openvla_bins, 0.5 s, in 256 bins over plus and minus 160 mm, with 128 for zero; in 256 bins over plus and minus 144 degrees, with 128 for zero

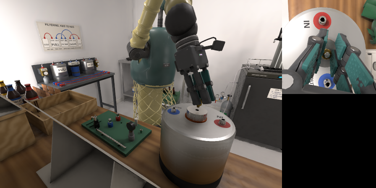R 181 9 375, 29 96 2, -76 25 -60, 16. Camera 1219, -1 -93 -38

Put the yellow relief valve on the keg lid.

127 137 132 128 128 128 18
